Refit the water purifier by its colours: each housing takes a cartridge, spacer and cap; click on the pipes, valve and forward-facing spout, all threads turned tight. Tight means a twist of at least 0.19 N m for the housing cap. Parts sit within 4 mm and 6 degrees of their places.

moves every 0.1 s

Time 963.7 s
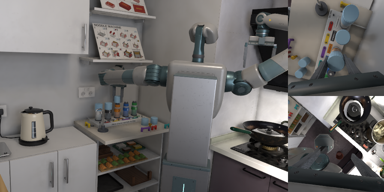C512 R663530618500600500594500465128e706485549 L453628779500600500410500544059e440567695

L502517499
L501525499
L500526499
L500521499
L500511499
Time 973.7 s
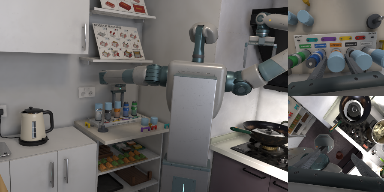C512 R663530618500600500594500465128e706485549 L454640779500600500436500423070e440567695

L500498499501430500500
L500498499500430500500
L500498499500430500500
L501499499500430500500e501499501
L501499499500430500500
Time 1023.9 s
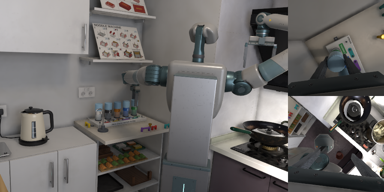C512 R663530618500600500594500465128e706486548 L488640806500600500534500406059e477568721

L500499498501570500500
L500499498500569500500
L500499498500569500500
L500499498500570500500
L500499498500570500500
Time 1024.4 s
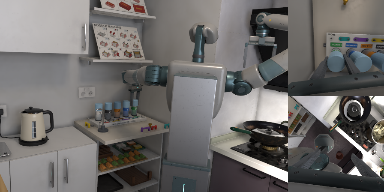C512 R663530618500600500594500465128e706486548 L488640806500600500427500432059e477567722

L500499498500569500500
L500499498500553500500
L500499498500529500511
L500499498500494500500
L500499498500462500500
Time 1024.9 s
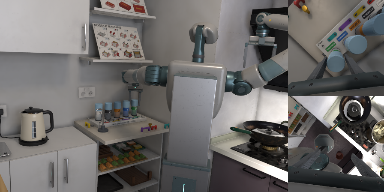C512 R663530618500600500594500465128e706486548 L488640806500600500401500489070e477566721

L500498499500441500500
L501499499500433500500
L501499499500431500500
L500499499501430500500e502506500
L500498499501430500500
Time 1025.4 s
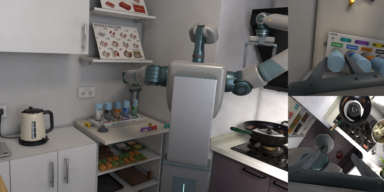C512 R663530618500600500594500465128e706486548 L488640806500600500453500412070e477567722

L500499498501430500500
L500499498500430499500
L500499498500430499500
L500499499500430500500
L500499499500430500500
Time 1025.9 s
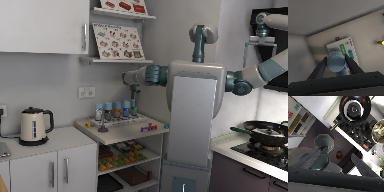C512 R663530618500600500594500465128e706486548 L488640806500600500555500416070e477568721

L500499499500431500500
L500499499500431500500
L500498499500430500500
L500498499500430500500
L500498498500430500500
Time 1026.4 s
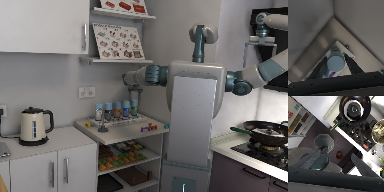C512 R663530618500600500594500465128e706486548 L488640806500600500600500508070e478569721

L500499498500430500500
L500499498500430500500
L500499499500430500500
L500499498500431500500
L500499498500431500500
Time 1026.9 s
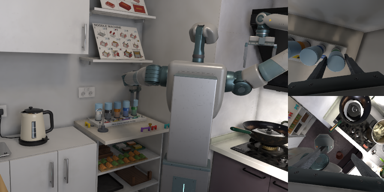C512 R663530618500600500594500465128e706486548 L488640806501600500541500591070e478570721

L500499498500430500500
L500499499500430500500e507506503
L500499499500430500500
L500499499500430500500
L500499498500430500500
